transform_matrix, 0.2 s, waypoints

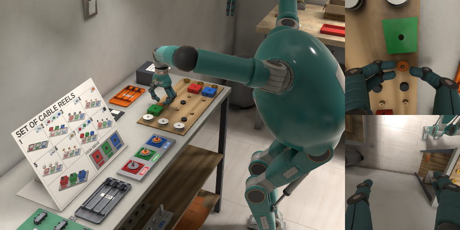R 334 -508 275, 0 0 -100, 0 100 0, 126, tips 0 -75 146, 12 74 147, -12 74 147. L 542 103 28, 0 0 -100, 95 -32 0, 26, tips 0 22 129, 12 -21 130, -12 -20 131. Base. Camera 58 1808 1058, 21 -82 -53, -97 -25 0
right matrix: -1.000 0.001 0.001 0.334 0.001 1.000 -0.001 -0.508 -0.001 -0.001 -1.000 0.275; gripper: 0.126; thumb: 0.000 -0.075 0.146; index: 0.012 0.074 0.147; middle: -0.012 0.074 0.147
left matrix: 0.322 0.947 0.001 0.542 0.947 -0.322 -0.004 0.103 -0.003 0.002 -1.000 0.028; gripper: 0.026; thumb: 0.000 0.022 0.129; index: 0.012 -0.021 0.130; middle: -0.012 -0.020 0.131
base: 0.000 0.000 0.000

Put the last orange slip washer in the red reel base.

right matrix: -1.000 0.001 0.000 0.334 0.001 1.000 -0.001 -0.508 0.000 -0.001 -1.000 0.275
left matrix: 0.323 0.946 0.001 0.542 0.946 -0.323 -0.004 0.103 -0.003 0.002 -1.000 0.025; gripper: 0.025; thumb: 0.000 0.022 0.130
